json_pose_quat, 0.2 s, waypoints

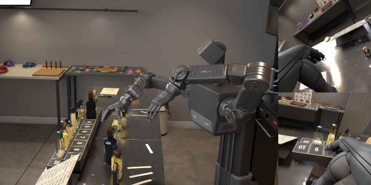R 527 -235 1149, 32 38 -87, 77 -64 0, 81, tips 13 -9 104, 18 87 105, 3 88 105, -11 88 102, -23 87 86. L 447 173 1307, 0 0 -100, -100 0 0, 81, tips 13 10 103, 18 -89 104, 3 -89 105, -11 -90 102, -24 -88 86. Base. Camera 1051 1401 1810, -37 -89 -28, -93 38 2
{"right": {"position": [0.527, -0.235, 1.149], "rotation": [0.108, -0.875, -0.409, -0.235], "gripper": 0.081, "thumb": [0.013, -0.009, 0.104], "index": [0.018, 0.087, 0.105], "middle": [0.003, 0.088, 0.105], "ring": [-0.011, 0.088, 0.102], "little": [-0.023, 0.087, 0.086]}, "left": {"position": [0.447, 0.173, 1.307], "rotation": [0.001, 0.708, -0.707, 0.000], "gripper": 0.081, "thumb": [0.013, 0.010, 0.103], "index": [0.018, -0.089, 0.104], "middle": [0.003, -0.089, 0.105], "ring": [-0.011, -0.090, 0.102], "little": [-0.024, -0.088, 0.086]}, "base": [0.000, 0.000, 0.000]}

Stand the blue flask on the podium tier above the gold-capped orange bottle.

{"right": {"position": [0.528, -0.238, 1.142], "rotation": [0.109, -0.875, -0.408, -0.235], "little": [-0.023, 0.086, 0.086]}, "left": {"position": [0.447, 0.171, 1.307], "rotation": [0.000, 0.708, -0.707, -0.001]}}
